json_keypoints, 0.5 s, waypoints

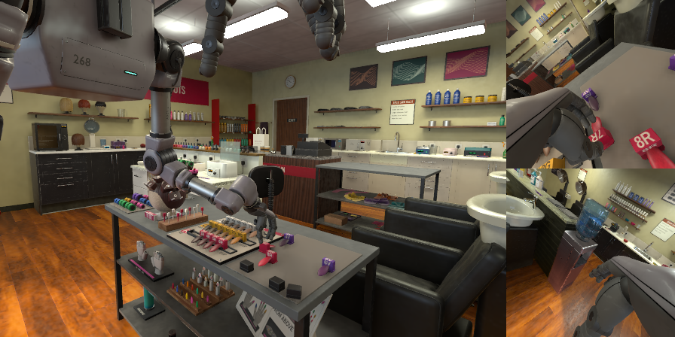R 541 -209 504, 6 12 -99, 100 3 7, 96, tips 15 -12 123, 26 105 124, 5 106 125, -16 106 122, -40 102 103. L 301 435 57, 0 0 -100, -31 -95 0, 33, tips 15 -23 124, 23 -70 125, 5 -71 125, -11 -40 66, -27 -38 59. Base. Camera 639 -451 431, -40 91 -13, 91 41 1
{"right": {"points": [533.4, -223.3, 622.7, 483.2, -210.4, 499.9, 598.8, -207.2, 507.7], "thumb": [15.0, -12.1, 123.1], "index": [25.9, 105.4, 124.4], "middle": [5.0, 106.3, 125.3], "ring": [-16.1, 106.2, 121.7], "little": [-39.7, 102.0, 103.2]}, "left": {"points": [300.9, 434.8, 177.1, 292.4, 410.3, 57.0, 308.8, 460.2, 57.1], "thumb": [15.3, -22.9, 124.4], "index": [22.6, -70.4, 125.1], "middle": [5.0, -70.5, 125.5], "ring": [-11.3, -40.5, 65.8], "little": [-27.1, -37.8, 59.2]}, "base": [0.0, 0.0, 0.000]}

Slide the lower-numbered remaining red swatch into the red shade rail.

{"right": {"points": [533.4, -223.4, 622.7, 483.2, -210.4, 499.9, 598.9, -207.3, 507.7]}, "left": {"points": [300.1, 434.9, 162.5, 293.1, 414.9, 42.5, 306.8, 455.8, 42.6], "thumb": [15.3, -27.4, 124.4], "index": [22.6, -66.9, 125.1], "middle": [5.0, -66.0, 125.5], "ring": [-11.4, -40.5, 65.9], "little": [-27.1, -37.8, 59.3]}}
